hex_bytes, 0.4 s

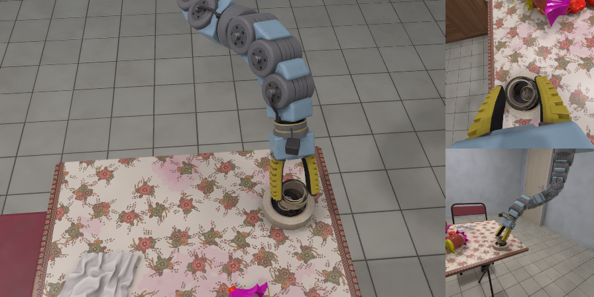R 149 796 505, 11 83 -55, -98 0 -19, 57. Camera 868, 0 79 62, 100 0 0

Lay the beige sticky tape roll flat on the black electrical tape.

79C820827800800800799
